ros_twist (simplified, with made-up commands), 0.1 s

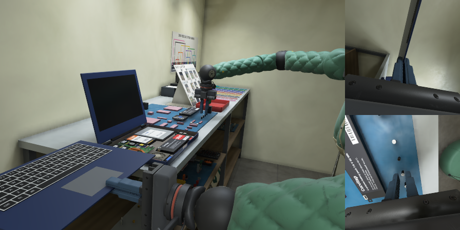R 736 -357 41, 1 0 -100, -100 0 -1, 15. L 654 613 89, 100 0 0, 0 0 100, 3. Base. Camera 392 999 343, 35 -91 -23, -93 -37 6

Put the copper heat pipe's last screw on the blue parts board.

right_twist: {linear: {x: 0.017, y: 0.170, z: 0.043}, angular: {x: 0.00, y: 0.00, z: 0.00}}
right_gripper: {position: 0.015}
left_twist: {linear: {x: -0.004, y: -0.004, z: 0.005}, angular: {x: 0.00, y: 0.00, z: 0.00}}
left_gripper: {position: 0.000}
cmd_vel: {linear: {x: 0.000, y: 0.000}, angular: {z: 0.00}}
